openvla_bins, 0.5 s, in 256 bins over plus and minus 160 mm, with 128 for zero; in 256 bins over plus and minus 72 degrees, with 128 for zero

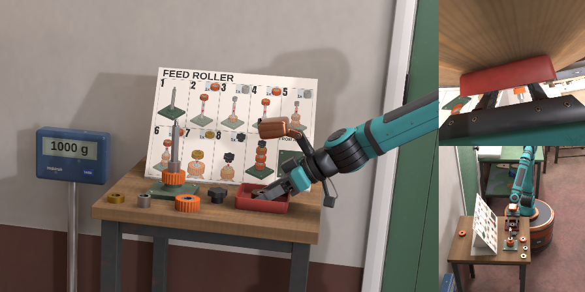R 101 117 1647, -83 48 30, -21 23 -95, 55. Base. Camera 528, 6 -97 -24

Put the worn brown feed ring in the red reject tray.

128 129 128 128 128 128 152 128 128 128
